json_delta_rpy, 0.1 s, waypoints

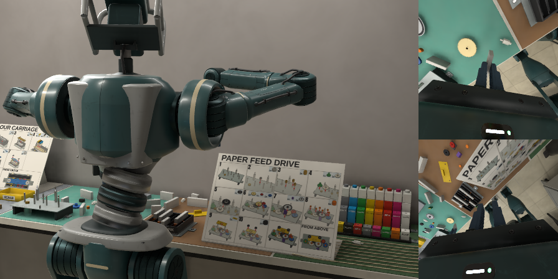R 377 -129 1116, -2 0 -100, -56 -83 1, 19. L 342 254 906, 0 1 -100, -78 -62 -1, 8. Base. Camera -1216 -680 1408, 93 33 -17, 34 -94 1

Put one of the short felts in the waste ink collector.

{"right": {"position": {"x": 0.3, "y": -0.1, "z": 0.0}}, "left": {"position": {"x": 11.7, "y": -91.5, "z": 0.0}, "rotation": {"roll": -0.8, "pitch": -0.2, "yaw": 28.3}, "grip": 0.00}, "base": {"forward": -0.5, "left": -0.3, "turn_left": 0.0}}
